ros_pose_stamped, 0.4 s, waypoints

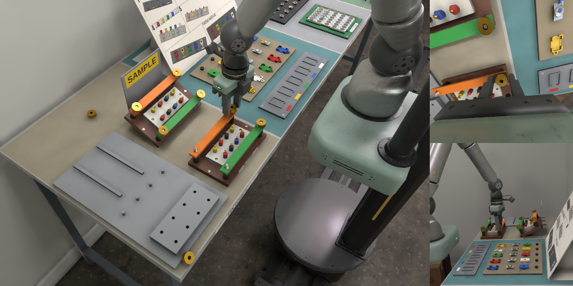R 354 222 72, 0 0 -100, -18 -98 0, 34. Base. Camera 18 841 755, 34 -54 -77, -84 -55 2
pose: {position: {x: 0.3537, y: 0.2224, z: 0.0717}, orientation: {x: 0.996, y: -0.089, z: 0.002, w: 0.000}}
gripper: {position: 0.0337}
base: {forward: 0.0000, left: 0.0000, turn_left: 0.000}

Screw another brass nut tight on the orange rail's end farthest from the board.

pose: {position: {x: 0.3537, y: 0.2223, z: 0.0716}, orientation: {x: 0.925, y: 0.381, z: 0.003, w: -0.001}}
base: {forward: 0.0000, left: 0.0002, turn_left: 0.000}
